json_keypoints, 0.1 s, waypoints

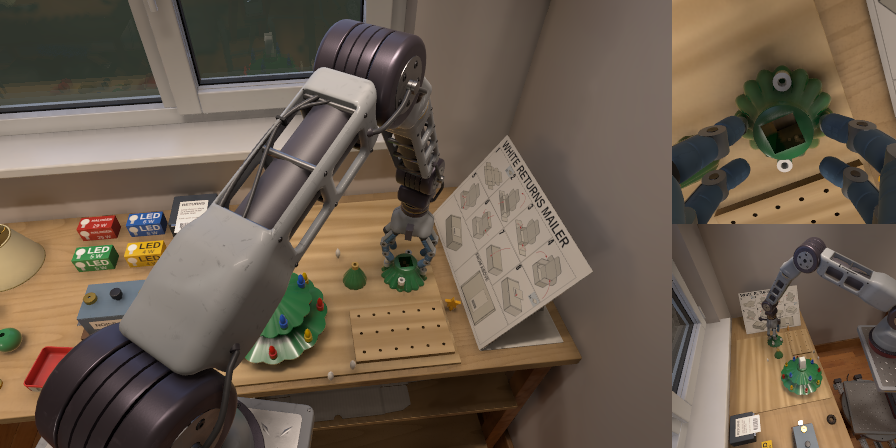R 759 -268 91, 0 0 -100, -17 -99 0, 57, tips 18 -37 147, 18 36 146, -18 36 147, -18 -36 147. Base. Camera 68 -199 908, 68 10 -73, 12 -99 -2
{"arm": {"points": [759.4, -268.4, 210.6, 765.6, -230.2, 90.7, 752.4, -306.3, 90.6], "thumb": [18.4, -36.8, 146.6], "index": [18.4, 36.4, 146.5], "middle": [-18.4, 36.4, 146.7], "ring": [-18.4, -36.3, 146.7]}, "base": [0.0, 0.0, 0.000]}

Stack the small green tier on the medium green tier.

{"arm": {"points": [758.9, -266.9, 187.1, 765.3, -228.5, 67.2, 751.9, -305.2, 67.1], "thumb": [18.3, -37.0, 146.7], "index": [18.4, 36.9, 146.5], "middle": [-18.4, 36.9, 146.7], "ring": [-18.4, -35.8, 146.7]}, "base": [0.1, -0.4, 0.000]}
